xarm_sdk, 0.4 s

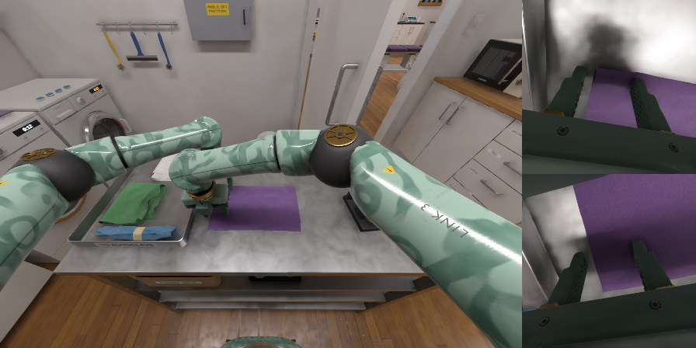R 457 138 15, 11 -5 -99, 1 -100 5, 53. L 560 136 15, -6 -4 -100, 1 -100 4, 52. Base. Head 0 45. Camera 163 0 476, 71 0 -71, 0 -100 0
right.set_servo_cartesian([456.8, 138.1, 15.0, 177.2, -6.5, 0.6])
right.set_gripper_position(409)
left.set_servo_cartesian([560.2, 136.4, 14.7, 177.7, 3.6, 0.2])
left.set_gripper_position(403)
base.move(0.0, 0.0, 0.0)
head.move(0.0, 45.0)

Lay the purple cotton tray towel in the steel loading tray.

right.set_servo_cartesian([457.2, 138.0, 11.7, 177.1, -6.6, 0.7])
left.set_servo_cartesian([559.6, 136.6, 11.2, 177.7, 3.6, 0.2])
head.move(-0.1, 45.0)
